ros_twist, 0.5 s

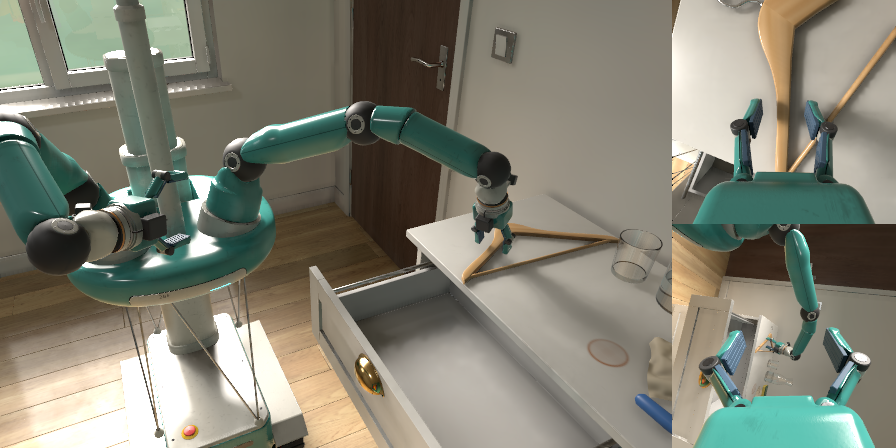R 439 0 1069, -63 73 -26, -22 15 96, 96. L 470 659 830, -16 33 -93, 90 44 0, 55. Camera 1211 -66 1495, -77 34 -53, 41 91 -1

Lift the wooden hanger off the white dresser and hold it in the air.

right_twist: {linear: {x: 0.000, y: 0.000, z: 0.000}, angular: {x: 0.00, y: 0.00, z: 0.00}}
right_gripper: {position: 0.096}
left_twist: {linear: {x: -0.001, y: 0.000, z: -0.025}, angular: {x: -0.01, y: -0.01, z: 0.02}}
left_gripper: {position: 0.055}
